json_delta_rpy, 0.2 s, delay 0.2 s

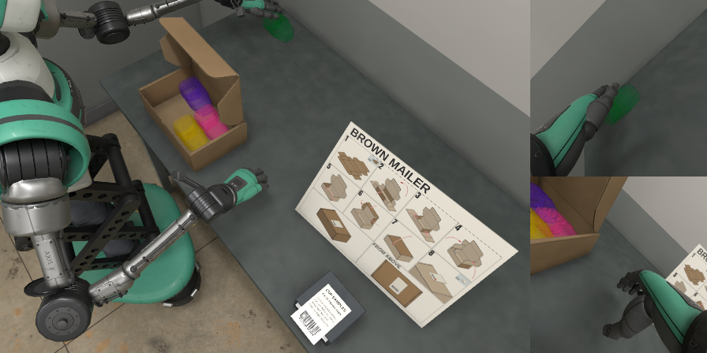R 399 -287 898, 15 8 -99, 88 44 17, 74, tips 15 3 125, 21 91 125, 4 91 125, -13 92 121, -28 93 108. L 704 276 885, 11 1 -99, -99 -8 -12, 28, tips 55 -104 74, 27 -143 97, 4 -151 105, -18 -145 97, -40 -123 85. Base. Camera 237 -710 1794, 23 43 -87, 90 -43 2

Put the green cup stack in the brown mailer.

{"left": {"position": {"x": 1.9, "y": 0.3, "z": -13.0}}}
